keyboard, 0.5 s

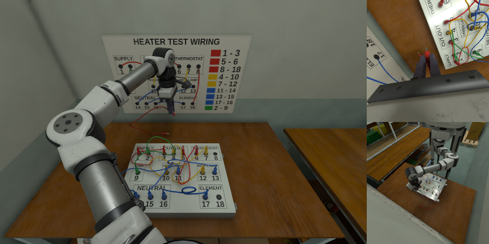R -53 386 557, 7 100 -2, -19 0 -98, 11. Base. Head 0 39. Camera 614, 0 63 78, 100 0 0

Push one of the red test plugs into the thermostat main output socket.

> d130 f5 s65 i5 e2 j26 x11
